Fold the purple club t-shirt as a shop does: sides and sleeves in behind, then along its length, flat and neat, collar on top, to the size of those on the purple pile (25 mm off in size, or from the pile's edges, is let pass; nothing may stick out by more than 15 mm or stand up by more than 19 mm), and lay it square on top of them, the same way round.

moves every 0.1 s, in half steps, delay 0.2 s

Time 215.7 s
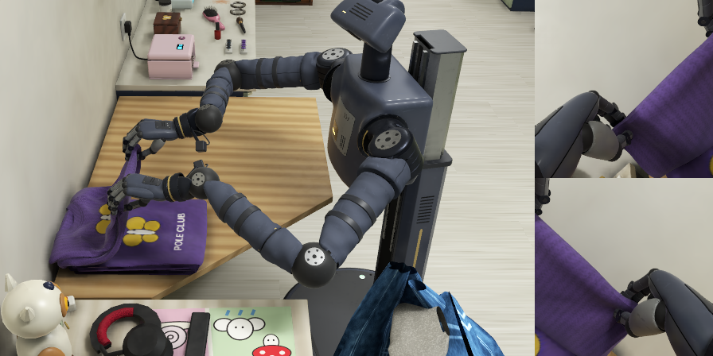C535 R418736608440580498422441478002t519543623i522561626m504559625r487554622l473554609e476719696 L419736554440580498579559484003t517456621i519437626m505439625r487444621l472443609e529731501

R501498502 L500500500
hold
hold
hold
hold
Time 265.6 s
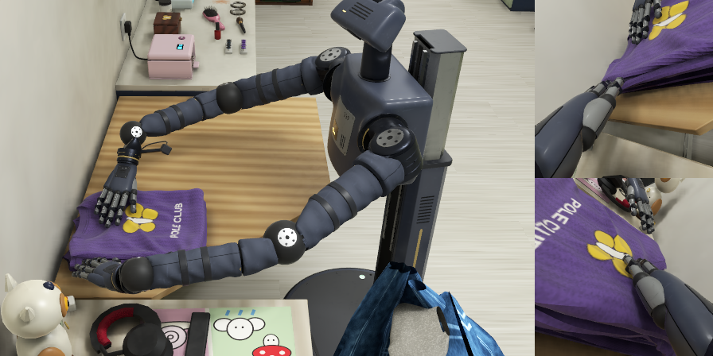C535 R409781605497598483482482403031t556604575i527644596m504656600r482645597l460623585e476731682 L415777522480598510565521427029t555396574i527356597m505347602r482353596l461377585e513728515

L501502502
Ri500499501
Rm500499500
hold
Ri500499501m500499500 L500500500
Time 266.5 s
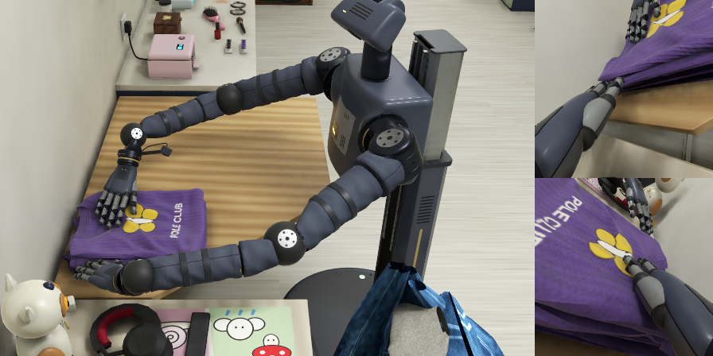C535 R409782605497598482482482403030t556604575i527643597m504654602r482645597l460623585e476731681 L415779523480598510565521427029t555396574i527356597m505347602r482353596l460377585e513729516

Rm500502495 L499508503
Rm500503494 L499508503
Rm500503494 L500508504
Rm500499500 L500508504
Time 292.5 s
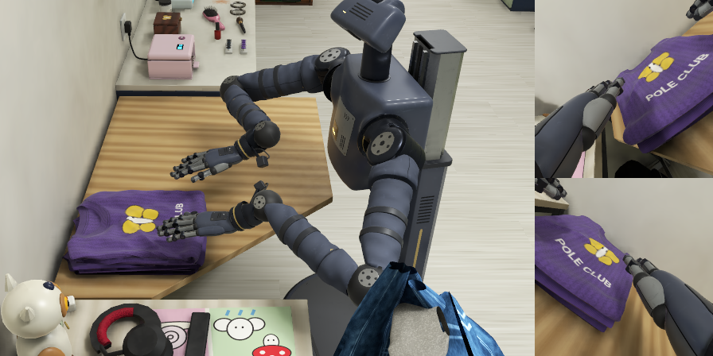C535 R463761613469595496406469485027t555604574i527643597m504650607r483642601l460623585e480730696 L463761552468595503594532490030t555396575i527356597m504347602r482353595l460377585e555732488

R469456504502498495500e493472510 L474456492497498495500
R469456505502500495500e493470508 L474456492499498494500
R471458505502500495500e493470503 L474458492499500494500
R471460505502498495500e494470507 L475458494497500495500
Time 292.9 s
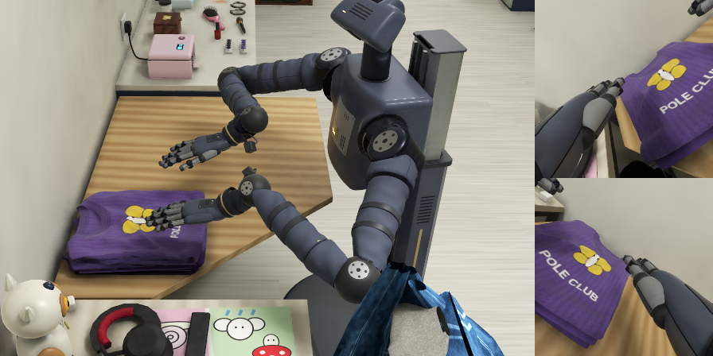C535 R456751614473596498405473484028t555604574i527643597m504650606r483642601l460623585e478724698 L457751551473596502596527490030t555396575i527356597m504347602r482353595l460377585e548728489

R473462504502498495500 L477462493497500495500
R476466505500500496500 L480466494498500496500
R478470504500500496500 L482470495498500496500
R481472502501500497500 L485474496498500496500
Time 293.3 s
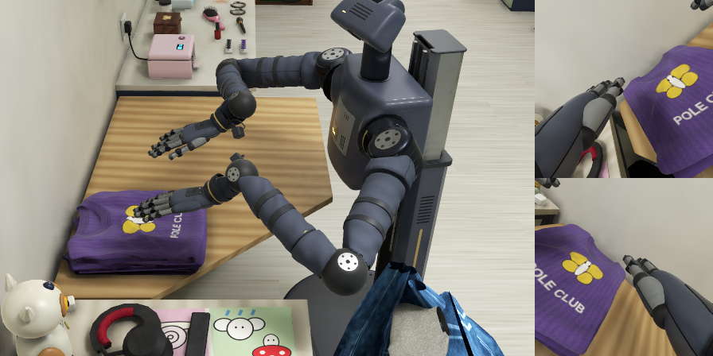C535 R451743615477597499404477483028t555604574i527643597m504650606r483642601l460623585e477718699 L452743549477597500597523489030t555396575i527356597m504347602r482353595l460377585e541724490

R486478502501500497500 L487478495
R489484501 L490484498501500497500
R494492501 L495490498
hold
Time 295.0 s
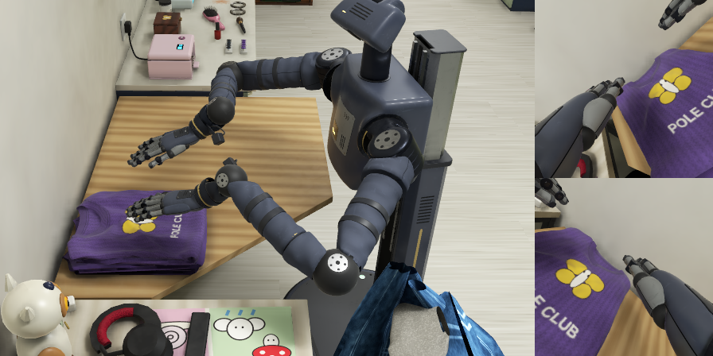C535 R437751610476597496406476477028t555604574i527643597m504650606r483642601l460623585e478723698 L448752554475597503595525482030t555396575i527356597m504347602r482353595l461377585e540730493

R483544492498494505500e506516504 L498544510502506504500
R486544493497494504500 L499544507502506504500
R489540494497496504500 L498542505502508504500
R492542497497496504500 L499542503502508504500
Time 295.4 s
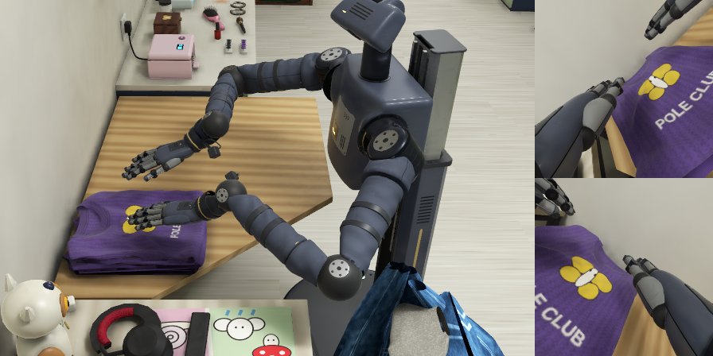C535 R433760608473596493408472473028t555604574i527643597m504650606r483642601l460623585e479726699 L447761557473596506593528477030t555396575i527356597m504347602r482353595l461377585e542734494

R495540498497494504500 L501540502502506504500e513510499
R497538499 L500538500502504504500
R498536501499496503500 L500536500
R500534500 L500532500501502502500
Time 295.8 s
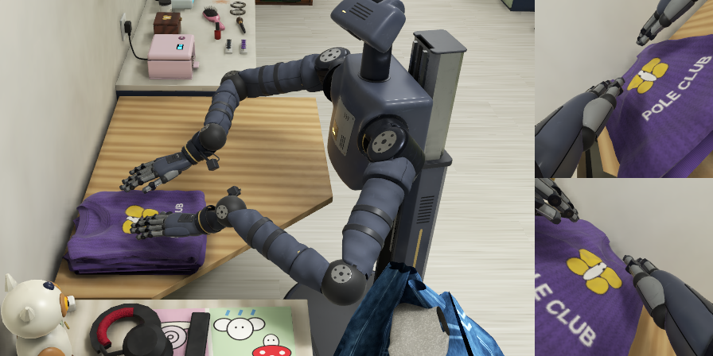C535 R432769607471595491409470470028t555604574i527643597m504650606r483642601l460623585e481731700 L447770557471595508591530473030t555396575i527356597m504347602r482353595l460377585e544737494

R501530502 L500528500
R501528502 L502526499
R500524504 L501522497
R501516502 L501516497
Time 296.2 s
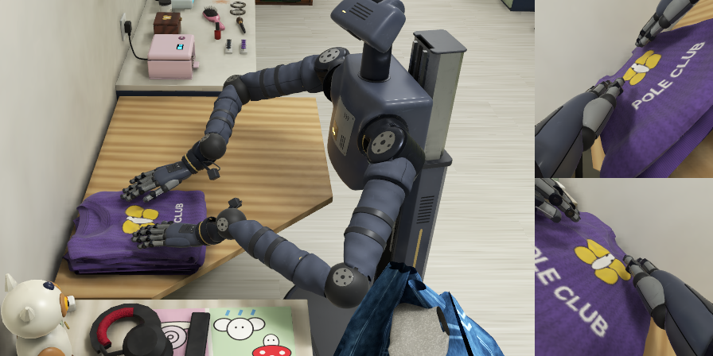C535 R432776607471595490410469469028t555604574i527643597m504650606r483642601l460623585e483734700 L447777557470595509591531472030t555396575i527356597m504347602r482353595l460377585e546739495

R501510502 L500510500
R500508500 L500506500
R499510503 L500506500
R501510502m500504495 L499508498
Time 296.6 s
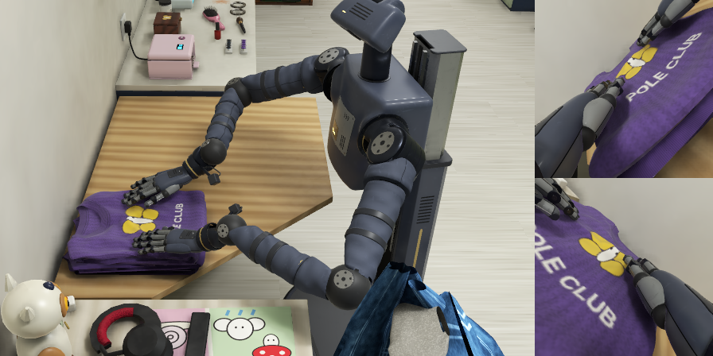C535 R432780608471595490410469469028t555604574i527643597m504650606r483642601l460623585e483735700 L447780557470595509591531472030t555396575i527356597m504347602r482353595l460377585e546740495

R501510502m501500499e499496503 L500508500
R499510503m501501498r499504495 L500506500
R500508504m501501497r499504495 L501506497
R501510506m500504492r499504494 L500508496
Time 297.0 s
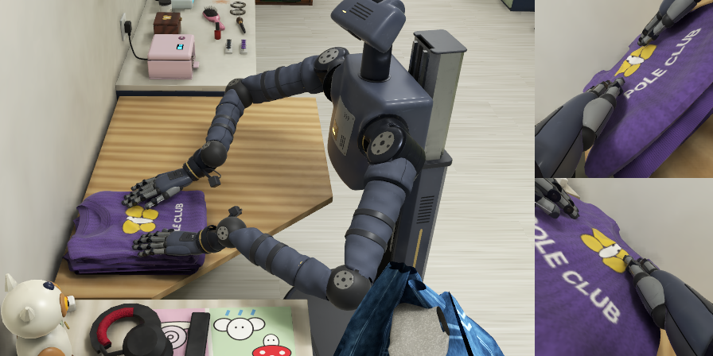C535 R432781608470595490410469469028t555604574i527643597m504651605r483643600l460623585e483735700 L447781557470595509591531472030t555396575i527356597m504347602r482353595l460377585e546741496

R501510506m500502495r499503495 L500508496
R500508509m500502494r499503494 L499506494
R500506509m500501497r499503494 L499504494
R501504506m500500499r499503493 L501504493
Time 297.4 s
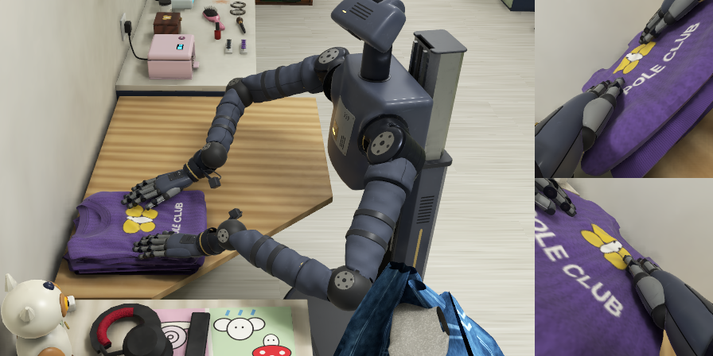C535 R432783609470595490410468469030t555604574i527643597m504654599r482646597l460623585e484736701 L447783556470595509591531472030t555396575i527356596m504347602r482353595l460377585e547741495

R499502507m500498504r499503492 L501504493
R500502509m500498505 L500502491
R500502509m500498505r500500499 L498502492r500501500
Rm499497505r500497506 Lm500500501
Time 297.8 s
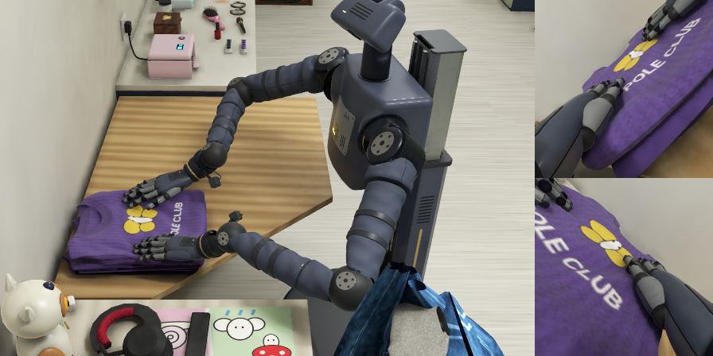C535 R432783611470595490410469469030t555604574i527643597m505655598r482649590l460623585e485736703 L447784555470595509591531472030t555396575i527356596m505347601r482353595l460377585e548741495

Rr501497507
Rm498497504 L500500500r499500499
Rr501497504
Rm497497503r500497504 Lm499501501r498500498
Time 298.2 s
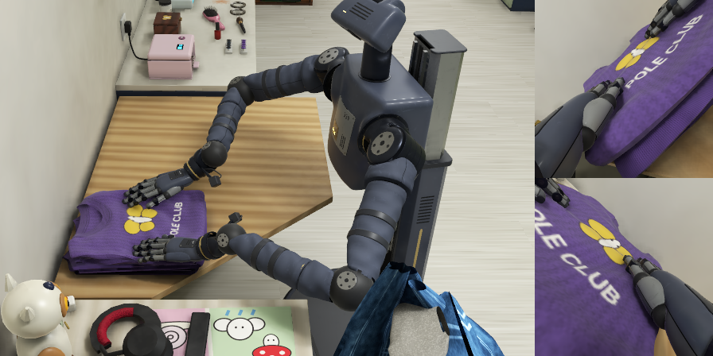C535 R432783612470595490410469468030t555604574i527643597m506654601r482647594l460623585e485736703 L447784554470595509591532472031t555396575i527356596m505346602r483355598l460377585e548741495

Rm497497503 Lr498500497
Rr500498503 Lr498499496
Lr498498495
Lr499500498
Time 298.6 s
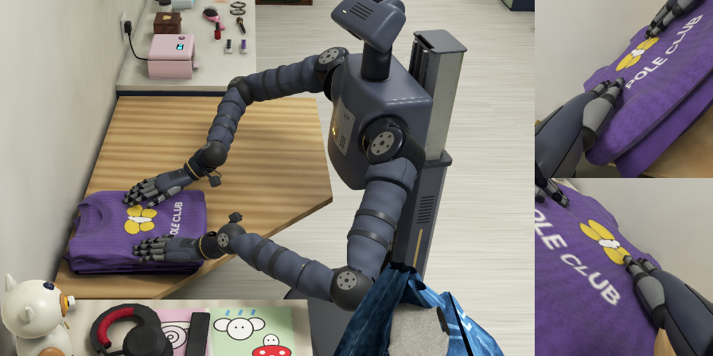C535 R432783612470595490411468468029t555604574i527643597m505654602r482645597l460623585e485736703 L447784554470595509591532472030t555396575i527356596m504346602r482355596l460377585e548741495

Rm497497503 Lm500501501r499499499
Lr500499499
hold
Lr500500502
Rr501499501 L500500500m500502501r501500502
R501494502 L500494500r501502504
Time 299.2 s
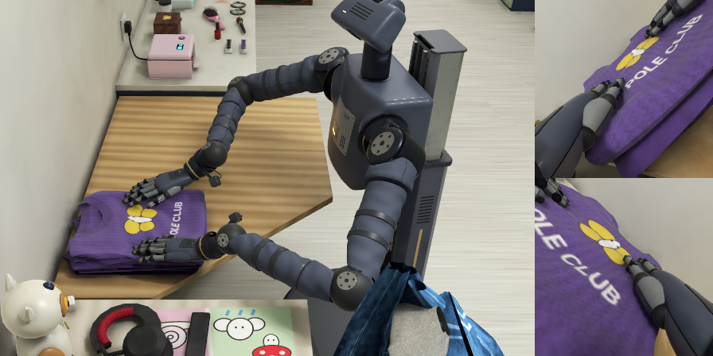C535 R432783612470595490411468468029t555604574i527643597m504653602r482645598l460623585e485736703 L447784554470595509591532472030t555396575i527356596m504346602r482352593l460377585e548741495

R501486502m497498502 L500486500r501503504
R500478500 L500478500
R500474500 L500474500
R500468500m501500500r500501499 L500470500m500499500
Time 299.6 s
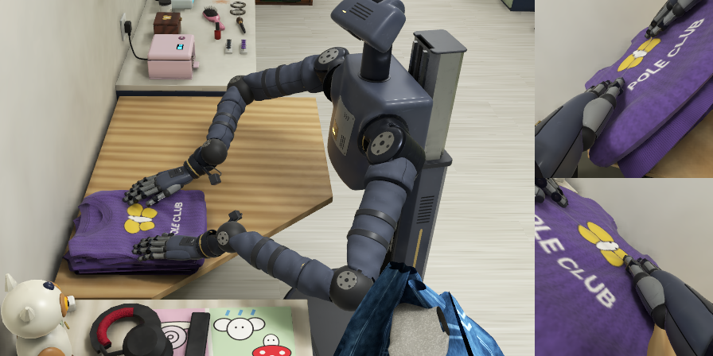C535 R432781612470595490410469469029t555604574i527643597m502652603r483644598l460623585e485735704 L447781554470595509591531472029t555396575i527356596m504348603r483355597l460377585e548740494

R499464498m502502499 L500466500
R500460500499502498500m502502498 L500464500499498498500m500499499
R502460499501504497500e488476497 L500460500498496496500
R504458500503506496500 L500456500500494496500
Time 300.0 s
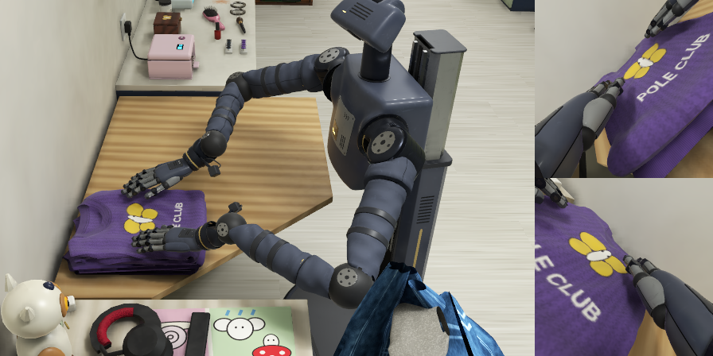C535 R432773612471595490410469469030t555604574i527643597m504654602r483645597l460623585e484732704 L447774554470595509591531472030t555396575i527356596m504347602r483355597l460377585e547737493

R507456501503506496500m501499500 L501456497498492496500e489478494
R510454502503506496500m501499500 L503456496498492496500
R512452503501506497500m500504495 L503454496498494496500
R517454503503504496500 L502452495498494496500
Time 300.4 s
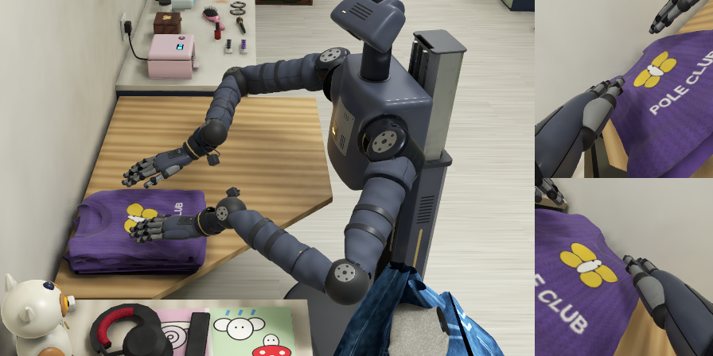C535 R433764612473596493408472473027t555604574i527643597m504648608r483645597l460623585e481727703 L447765553473596506593528477030t555396575i527356596m504347602r483355597l460377585e544733492

R517454503503506496500 L502454495498492496500
R520454504503506496500 L501454493498492496500
R521456503503506496500m500503496 L504456494498494496500
R522458505503504496500m500499500e491474495 L504456494498494496500
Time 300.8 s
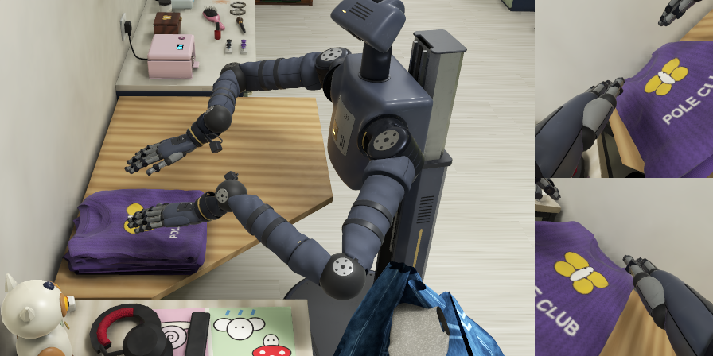C535 R437754613475597495406475476028t555604574i527643597m504651606r483645597l460623585e479723702 L448755552475597504595525482030t555396575i527356596m504347602r483355597l460377585e542729492

R522462505501504497500 L503460492498494496500
R521464508501506497500m500504495 L503462492499494498500
R522468505502504495500 L503464492499496498500
R520470504503504496500 L503468492498496496500
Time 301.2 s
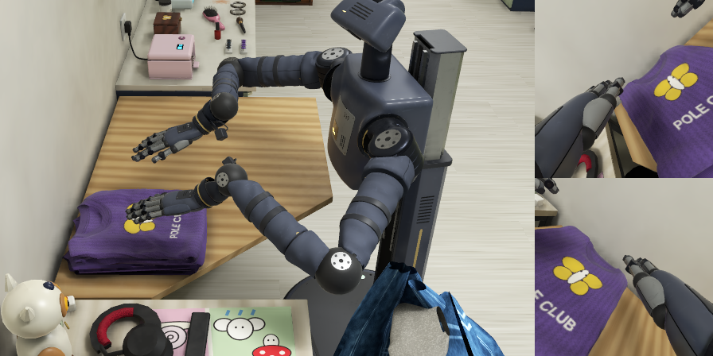C535 R442745614477597497405477480027t555604574i527643597m504648609r483645597l460623585e478718701 L449746550477597502596523486030t555396575i527356596m504347602r483355597l460377585e539725491

R520474504 L503474492498496496500
R518478505501502497500 L504478494499496498500
R515484504501502497500m500499500 L502480495
R509490500m500503496 L501488497
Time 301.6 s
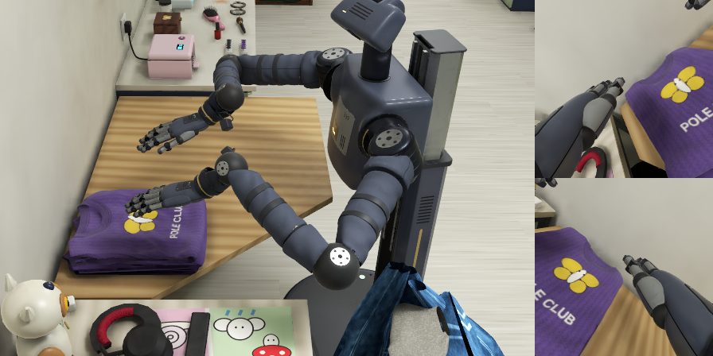C535 R446740615479598499404479482028t555604574i527643597m504651606r483645597l460623585e477716700 L449740549479598500597521489030t555396575i527356596m504347602r483355597l460377585e538722491

hold
hold
hold
R499498507500502500500 L499498494499498498500
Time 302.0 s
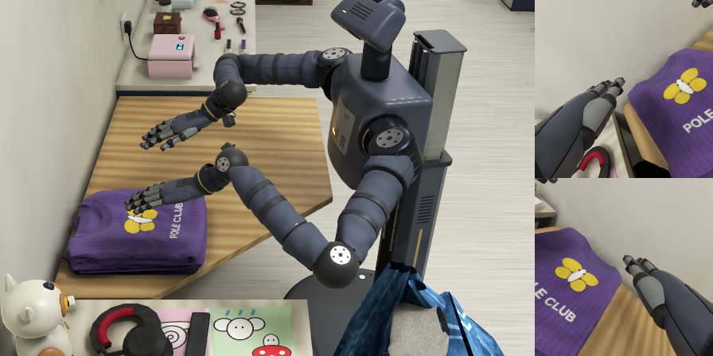C535 R447738616479598499404480482028t555604574i527643597m504650606r483645597l460623585e476715699 L449738548479598500597521489030t555396575i527356596m504347602r483355597l460377585e538721491

R498496514500504500500m500499500 L497498488499496498500
R495496522499506498500m500503496 L495496480500496500500
R494496525499506498500 L495494476500496500500
R492494530499506498500 L494494472502496499500
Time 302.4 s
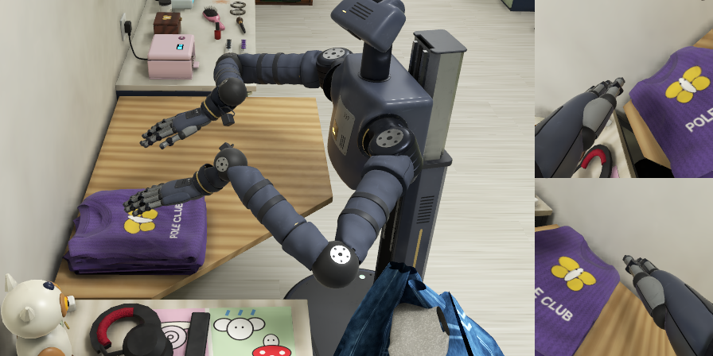C535 R447738618480598500403480485027t555604574i527643597m504648608r483645597l460623585e477715701 L449738546480598500597520491030t555396575i527356596m504347602r483355597l460377585e538721491

R492494535499506498500e511488528 L492494468502494499500
R492494539499508498500 L490494465501494497500
R492492539497508499500 L490492465501494497500
R493494536497508499500 L490492465502494499500
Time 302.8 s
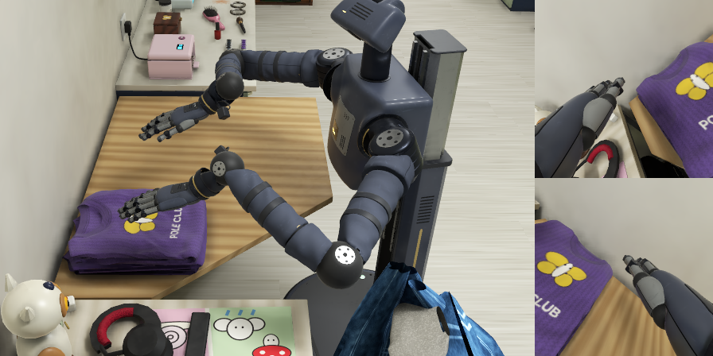C535 R445736626481598500402481490028t555604574i527643597m504650606r483645597l460623585e479713707 L447737539481598500598519495030t555396575i527356596m504347602r483355597l460377585e540720490

R492494535499508498500 L491494467502494499500e506490495
R493494532499506498500 L492494468502494499500e505490496
R494494529499506498500 L494496474e505490496
R494496525 L495496480500496500500e505492496
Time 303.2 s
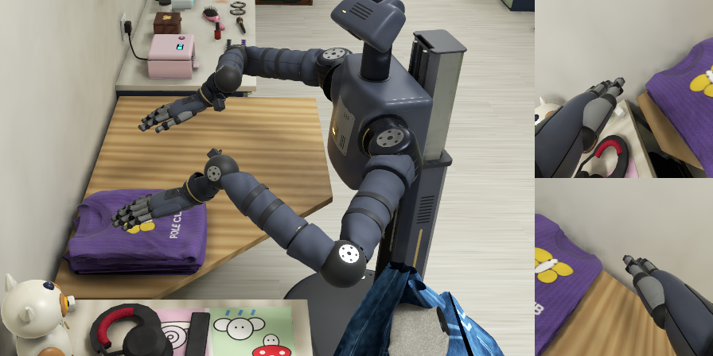C535 R443735633482598499402482495028t555604574i527643597m504650606r483645597l460623585e483713713 L445735532482598500598518500030t555396575i527356596m504347602r483355597l460377585e541718489

R495496518500504500500 L497496484e500496500
L498498490499498498500
hold
L500500500500500500500
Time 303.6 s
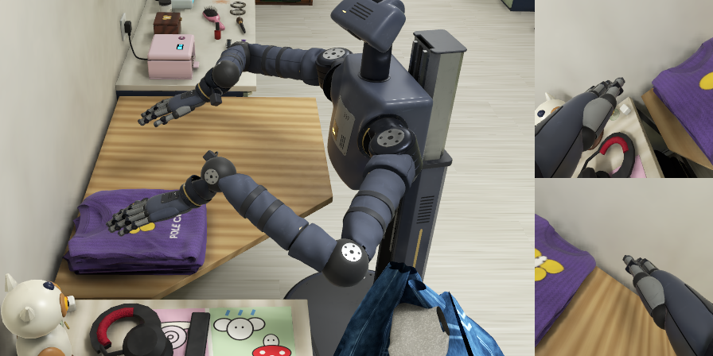C535 R442734637482598499402482498028t555604574i527643597m504650606r483645597l460623585e484712716 L444734528482598500598518502030t555396575i527356596m504347602r483355597l460377585e542717488

R500500500
Li500501501
Lt511507504i499505506m500502503
Lt523532520i497512512m500513512r501506506l500501502
Lt513562538i496526521m500524518r502515514l503506507
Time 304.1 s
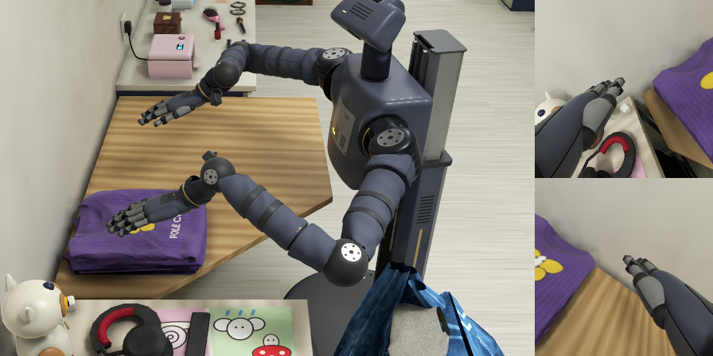C535 R442735637482598500402482498028t555604574i527643597m504650606r483645597l460623585e484712716 L444734528482598500598518502030t556397575i527357597m504347602r483355597l460377585e542717488

Lt479584544i496527519m500537518r504527519l508513513
Lt442584529m500533512r504527516l509514513
Lt451553511i498514507r502517508l507509508
Lt468528498r501512504l503503503
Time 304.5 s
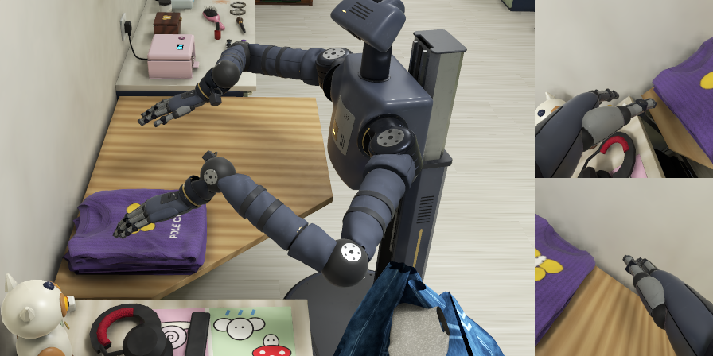C535 R442735637482598500402482498028t555604574i527643597m504650606r483645597l460623585e484712716 L444734528482598500598518502074t561471620i522384620m505380623r486377615l466386595e542717488

Lt488511497l502504503
Lt494505499
Rt503498501i499499502
Rt519481512i498491511m500498501r500498502l500500501 Lt499500500
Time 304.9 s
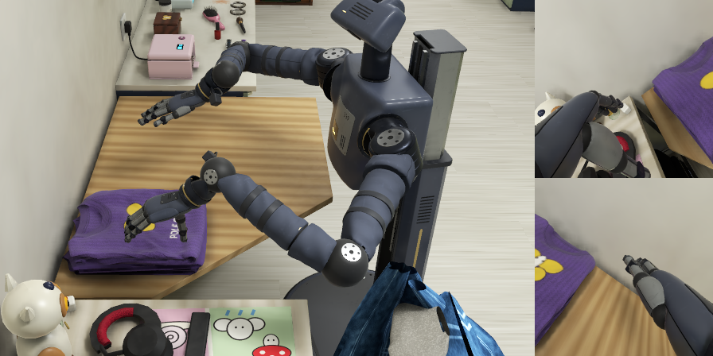C535 R442735637482598500402482498028t555604574i527643597m504650606r483645597l460623585e484712716 L444734528482598500598518502096t517512623i521394624m505393626r487393621l471394601e542717488

Rt521452530i496478520m500482512r501489510l502497504
Rt499425544i495469523m500467517r503479517l505494507
Rt456412538i497478514m500464513r504474517l508488512
Rt446431520i498484508m500479506r503481511l509487512
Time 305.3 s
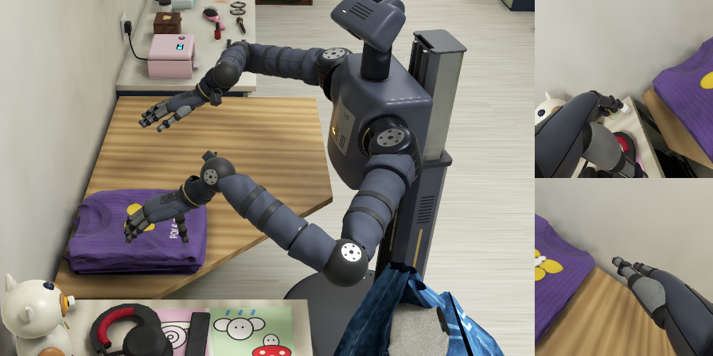C535 R442735637482598500402482498045t576573595i524628612m504638617r484638605l461621587e484712716 L444734528482598500598518502096t515513623i521394624m505393626r488393621l472396602e542717488

Rt460461503m500489501r502483507l506491508
Rt483482497
Rt490493498l502496503
Rr500498501
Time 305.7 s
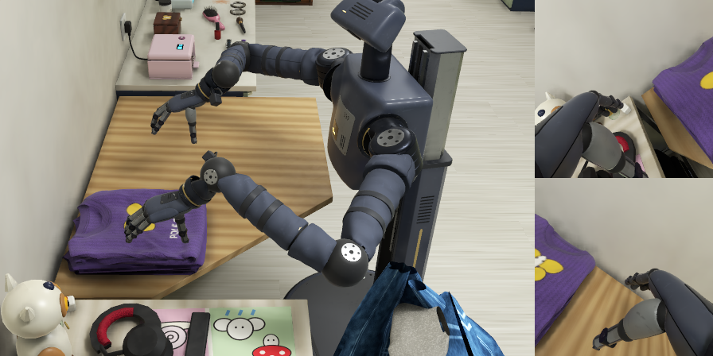C535 R442735637482598500402482498096t523492625i521607624m504607625r487611620l470608600e484712716 L444734528482598500598518502096t515513623i521394624m505393626r488393621l472396602e542717488

hold
hold
hold
hold
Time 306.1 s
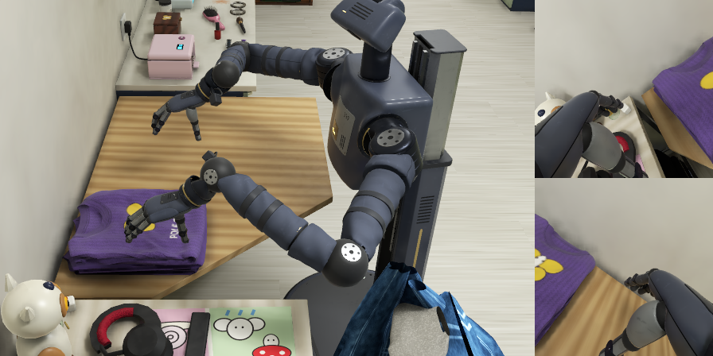C535 R442735637482598500402482498096t516488623i521606624m504606625r488607622l472604602e484712716 L444734528482598500598518502096t515513623i521394624m505393626r488393621l472396602e542717488

hold
hold
hold
hold
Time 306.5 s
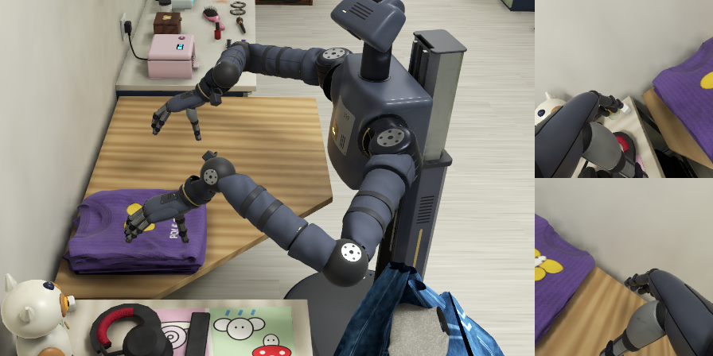C535 R442735637482598500402482498096t516488623i521606624m504606625r488607622l472604602e484712716 L444734528482598500598518502096t515513623i521394624m505393626r488393621l472396602e542717488

hold
hold
hold
hold
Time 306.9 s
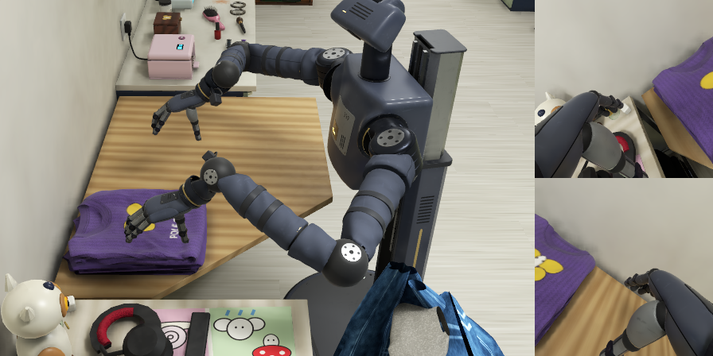C535 R442735637482598500402482498096t516488623i521606624m504606625r488607622l472604602e484712716 L444734528482598500598518502096t515513623i521394624m505393626r488393621l472396602e542717488

done
